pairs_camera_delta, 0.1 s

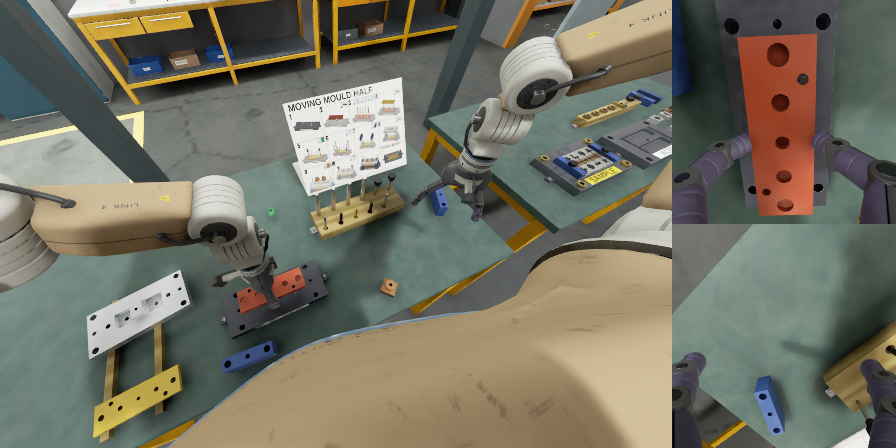R 274 -38 572, 0 56 83, -94 -28 19, 126, tips 0 -74 146, 0 74 147. L -159 157 559, -1 56 83, -41 -76 51, 46, tips 0 30 146, 0 -32 146. Base. Head -24 56. Camera 625, 0 -56 -83

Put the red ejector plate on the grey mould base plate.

R: position x=+0 y=+0 z=+0 thumb thumb_x=+0 thumb_y=+0 thumb_z=+0 index index_x=+0 index_y=+0 index_z=+0 | L: position x=+1 y=+2 z=+2 rotation rx=+0.0 ry=+0.1 rz=+0.0 grip=-15 thumb thumb_x=+0 thumb_y=-35 thumb_z=-15 index index_x=+0 index_y=+50 index_z=-25 | base forward=+0 left=+0 turn_left=+0.0
